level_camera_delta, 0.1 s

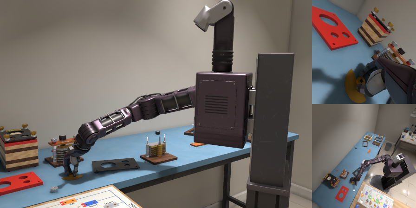R -327 442 1071, 0 100 0, -79 0 61, 18, tips 13 23 104, 20 54 105, 5 54 105, -8 34 51, -18 33 46. Base. Camera 455, 0 15 99, 100 -1 0

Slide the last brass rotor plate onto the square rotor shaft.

R500501500500500500485t501512497i499494498m500496498r500500498l501499501 B500500500
